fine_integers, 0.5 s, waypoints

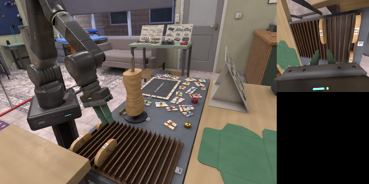R 515 195 125, 27 22 -94, -77 -54 -35, 24. Base. Camera 998 94 464, -81 40 -43, 46 89 -5
51499,19502,12460,-24939,12883,-2058,2405,0,0,0

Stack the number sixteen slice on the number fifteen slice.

56811,16275,8661,-27757,14507,-13,2405,-10,-14,-4
